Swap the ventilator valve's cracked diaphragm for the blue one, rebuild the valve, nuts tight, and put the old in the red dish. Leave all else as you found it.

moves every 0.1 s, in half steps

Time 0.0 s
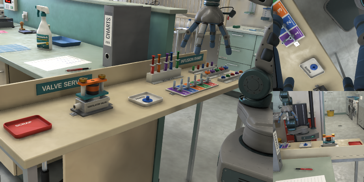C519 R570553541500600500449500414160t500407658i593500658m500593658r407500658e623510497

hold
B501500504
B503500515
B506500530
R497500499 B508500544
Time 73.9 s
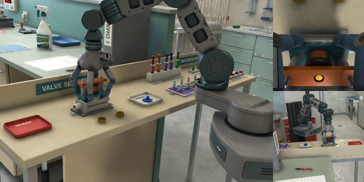C519 R463595505500600500400500500078t500452658i549500658m500549658r451500658e530503497

Rt500524492i464500487m500463486r537500486
Rt500524492i463500486m500462486r538500486
Ri464500487
R500498500t500523493
R500490500
R500476500
R500452500
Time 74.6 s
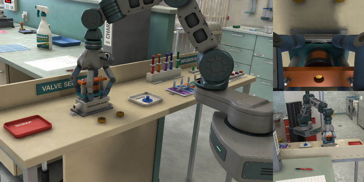C519 R463593505500600500400500500074t500454656i547500657m500547657r453500657e530503497

R500432500
R500422500
R501420497
R507430492
R517446483
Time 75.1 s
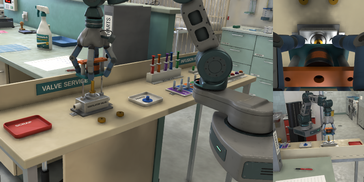C519 R464574504500600500400500500074t500454656i547500657m500547657r453500657e535499495

R533470467
R548492451
R552508447
R550516452
R537516465
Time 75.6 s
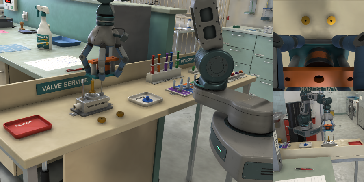C519 R475572493500600501400500500074t500454656i547500657m500547657r453500657e546494492

R523510478
R508504489
hold
R500498500
hold
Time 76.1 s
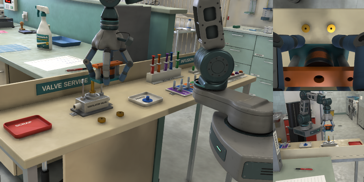C519 R478574490500600500400500500074t500454656i547500657m500547657r453500657e549493491

hold
R502506499
R503518496
R507536492
R512552488
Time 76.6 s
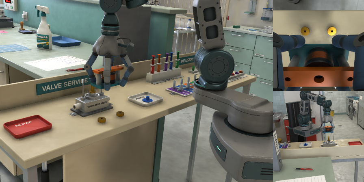C519 R479578489500600500400500500074t500454656i547500657m500547657r453500657e548494491

R516568486
R516576486
R512578488
R511572490
R506558495
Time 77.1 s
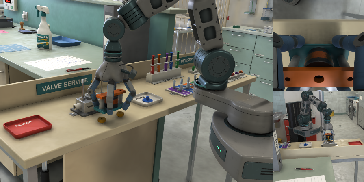C519 R482600486501600500400501500074t500454656i547500657m500547657r453500657e543495490

R504542498
R502528499e487510506
R500518500t500517496i473500491m499472491r528500491
R501508502t500506499i490500498m500490498r510500498
Rt500499500i501500500m500501500r499500500
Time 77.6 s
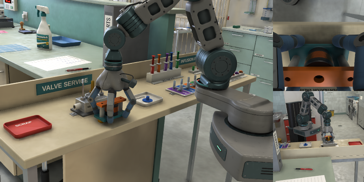C519 R483606486500600500400500500076t500453656i547500657m500548657r452500657e540497491

Rt500497500i503500500m500503500r497500500
Rt500496500i505500500m500505500r495500500
Rt500489500i512500500m500511500r489500500
R500502500t500487500i513500500m500512500r488500500
Rt500492500i508500500m500508500r493500500
